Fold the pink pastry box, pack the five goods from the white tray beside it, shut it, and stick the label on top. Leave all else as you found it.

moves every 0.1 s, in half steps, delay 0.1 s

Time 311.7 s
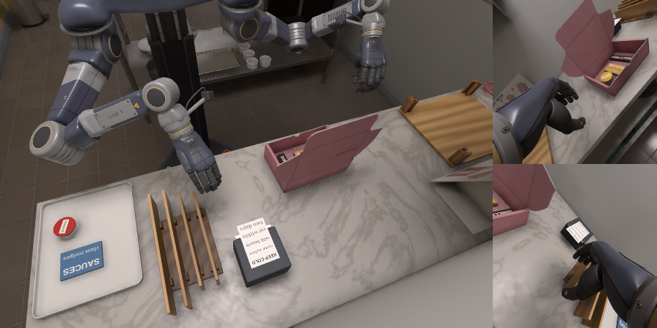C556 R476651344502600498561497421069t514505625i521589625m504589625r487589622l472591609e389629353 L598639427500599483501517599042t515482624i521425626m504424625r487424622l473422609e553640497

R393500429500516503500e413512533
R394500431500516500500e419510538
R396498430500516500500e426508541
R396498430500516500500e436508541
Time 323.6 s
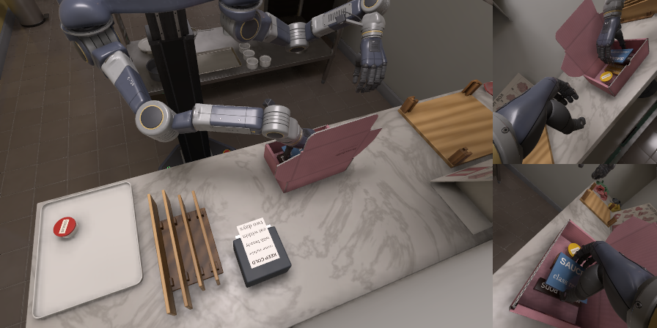C556 R550669377503600502593496537069t515497625i521581625m504582625r487579621l472578609e448626369 L598639427500599483501517599042t515482624i521425626m504424625r487424622l473422609e553640497

R497530502
R497514502
hold
hold
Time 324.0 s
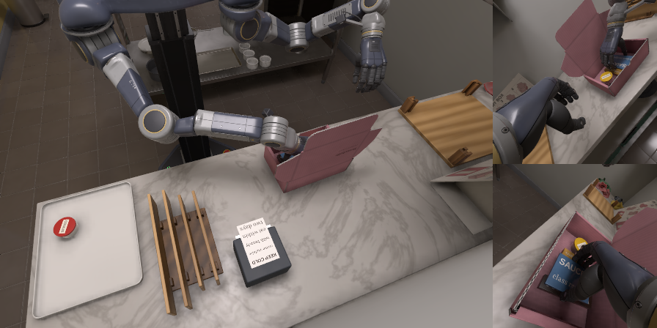C556 R550677377504600501593496537069t515497625i521581625m504582625r487579621l472578609e448630370 L598639427500599483501517599042t515482624i521425626m504424625r487424622l473422609e553640497

hold
Rt500508501i500495500m499498500
Rt500501500i500500501m500500501
Rt500499500i500502500m500502500r500502500l500502500
Rt500497500i500503499m500503499r500503500l500503500
Rt500497500i500504499m500504499r500505500l500505500
Rt500494499i500511500m500512500r500513500l500510500
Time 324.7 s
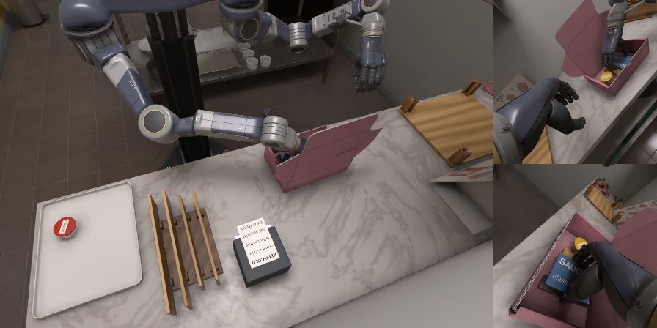C556 R550677377504600501593496537075t515494624i521583625m504584625r487581621l472581609e448630370 L598639427500599483501517599042t515482624i521425626m504424625r487424622l473422609e553640497

Rt500495499i500513501m500515501r500519501l500518496
Rt500496499m500515500r500517500l500515495
Rt500499500i500507500m500511500r500509500l500509496
Rt500502500m500505499r500502500
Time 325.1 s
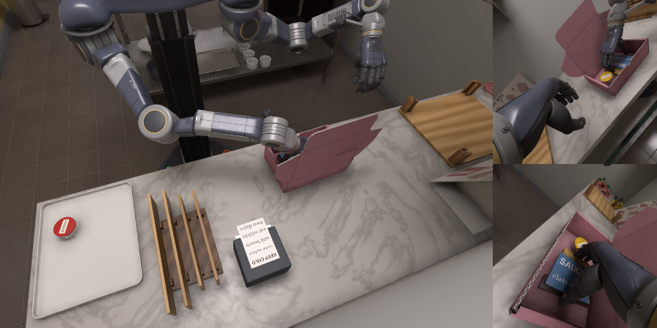C556 R550677377504600501593496537094t515489623i521597626m504599626r487599622l472597606e448630370 L598639427500599483501517599042t515482624i521425626m504424625r487424622l473422609e553640497

Rt500505501m501500500
Rm500497500
hold
hold
R497478502
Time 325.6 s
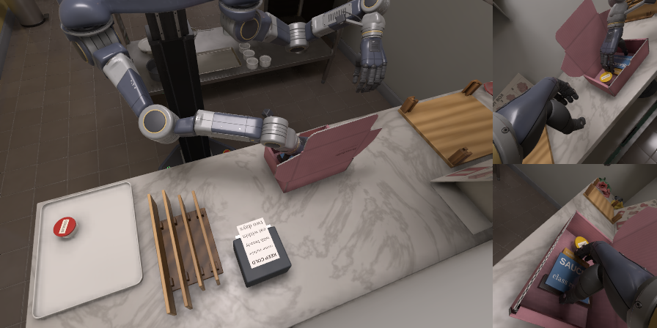C556 R550677377503600501593496537093t515493624i522600626m504601625r487601622l472599605e448630371 L598639427500599483501517599042t515482624i521425626m504424625r487424622l473422609e553640497

R497442502e505468489
R486416500500502500500e494458477
R467414494500504500500
R436432482500510500500
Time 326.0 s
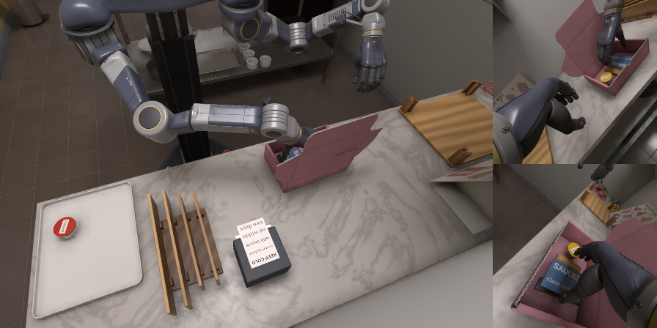C556 R548664377503600501593496536092t515493624i521600626m504600625r487601622l472599605e447625368 L598639427500599483501517599042t515482624i521425626m504424625r487424622l473422609e553640497

R402458467500518500500
R381476457501522502500e390514446
R374480458501522502500e384512455
R374480458501522502500e383514468
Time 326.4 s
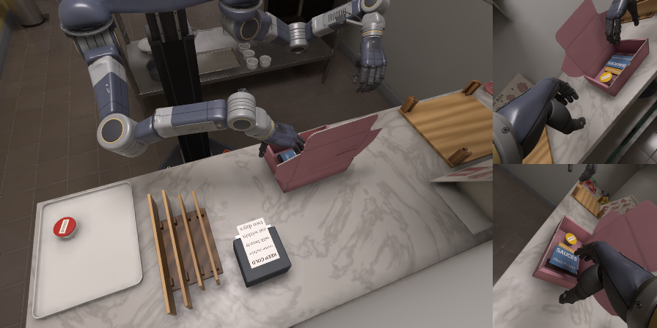C556 R527655369504600501597496523092t515493624i521600626m504600625r487601622l472599605e429625357 L598639427500599483501517599042t515482624i521425626m504424625r487424622l473422609e553640497

R377482458501524502500e387514480
R377484458501524502500e387512490
R375488456501526502500e385514501
R375492456501528502500e388516511
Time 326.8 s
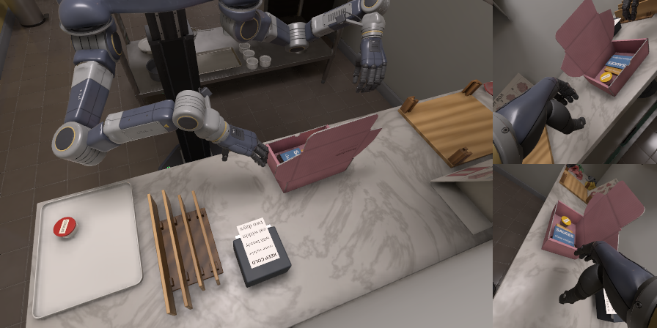C556 R504652361504600500600496508092t515493624i521600626m504600625r487601622l472599605e403628351 L598639427500599483501517599042t515482624i521425626m504424625r487424622l473422609e553640497

R375496456501530502500e389516523
R375498456501532502500
R374498455501532502500
R374500455501532502500e401518551
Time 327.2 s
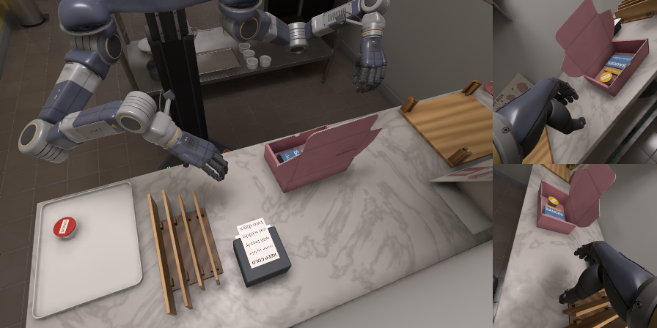C556 R477651352504600499599496485092t515493624i521600626m504600625r487601622l472599605e378632357 L598639427500599483501517599042t515482624i521425626m504424625r487424622l473422609e553640497

R375500456501534502500e409514558
R374500458501534502500e416516565
R375500456500532503500e426514568
R375500456500532503500e438514569
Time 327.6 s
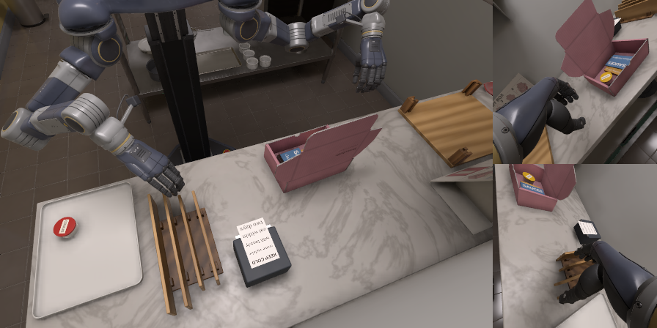C556 R446651341503600499590496458092t515493624i521600626m504600625r487601622l472599605e357637370 L598639427500599483501517599042t515482624i521425626m504424625r487424622l473422609e554640497

R375498456501532502500e446512568
R375500456500532500500e453508568
R377500455500532500500e461506562
R378504457501532502500e471506555
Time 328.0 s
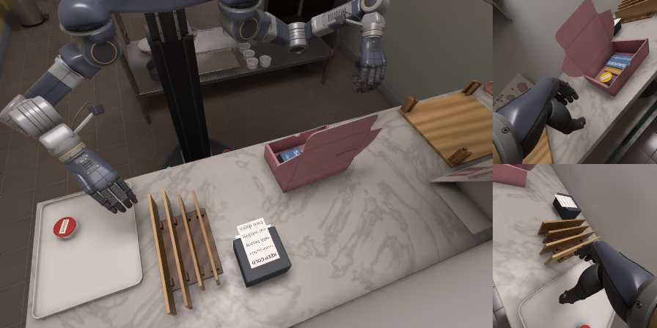C556 R420651331503600498577496437092t515493624i521600626m504600625r487601622l472599605e345640386 L598639427500599483501517599042t515482624i521425626m504424625r487424622l473422609e554640497

R378512457500530503500e477508551
R381524457498524501500e483510549
R386536461500520500500
R403550468500516500500
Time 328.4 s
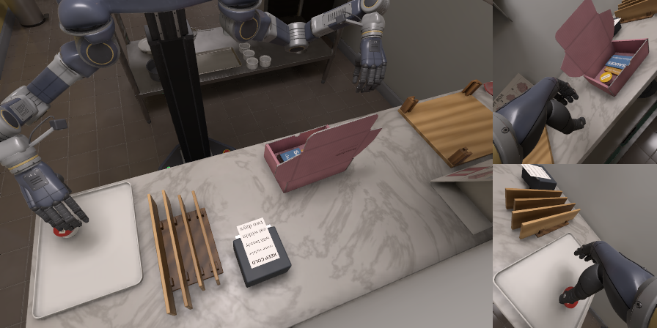C556 R393655321502600498563497422092t515493624i521600626m504600625r487601622l472599605e340642397 L598639427500599483501517599042t515482624i521425626m504424625r487424622l473422609e554640497

R429566477500510503500
R461558486500506503500
R485526496
hold
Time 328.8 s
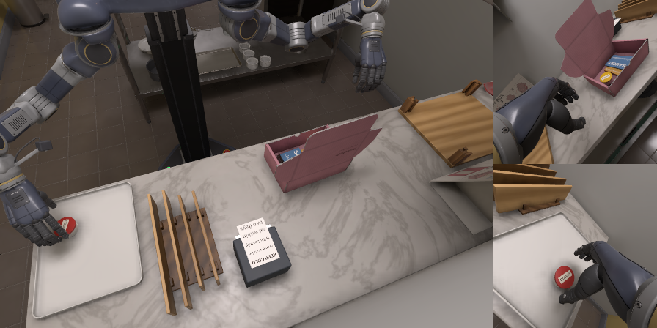C556 R380667317502600498557498418092t515493624i521600626m504600625r487601622l472599605e341647404 L598639427500599483501517599042t515482624i521425626m504424625r487424622l473422609e554640497

R500498503
hold
R498510501t500506500i500496500m500495500r500496500l500496502
R498526501e503510510
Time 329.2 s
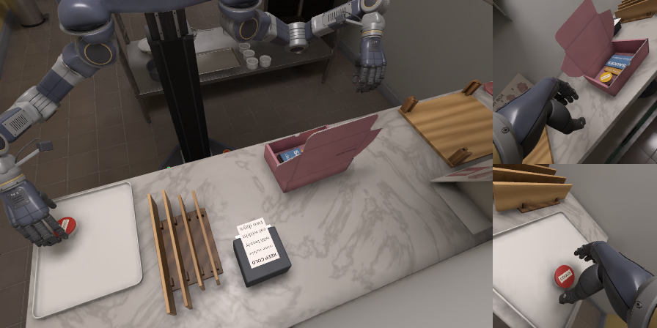C556 R380667317501600498557498418092t515493624i521600626m504600625r487601622l472599605e341648404 L598639427500599483501517599042t515482624i521425626m504424625r487424622l473422609e554640497

R498538504t500505500m500495500r500496500e506514515
R498540504t500502500i500497499m500497500r500496500
R498536504t500505501i500499500m500499500
R498528501t500501500i500498500m500499500
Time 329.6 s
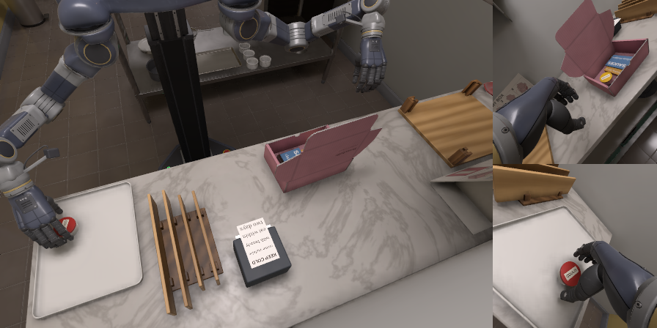C556 R380674317501600498557498418081t515499624i521595626m504595625r487596622l472595607e343651407 L598639427500599483501517599042t515482624i521425626m504424625r487424622l473422609e554640497

R498516501
hold
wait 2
Rt500505500i500496500m500495500r500496500l500496502
hold
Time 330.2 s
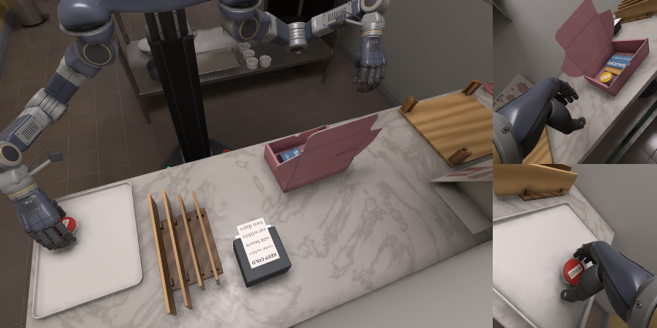C556 R380678317501600498557498418078t515500624i521594626m504594625r487594622l472595607e344653408 L598639427500599483501517599042t515482624i521425626m504424625r487424622l473422609e553640497

Rt500505500i500496500m500495500r500496500l500496501
Rt500505500i500496500m500495500r500496500l500493501
Rt500505500i500496500m500495500r500496500
Rt500505500i500496500m500495500r500496500l500494500
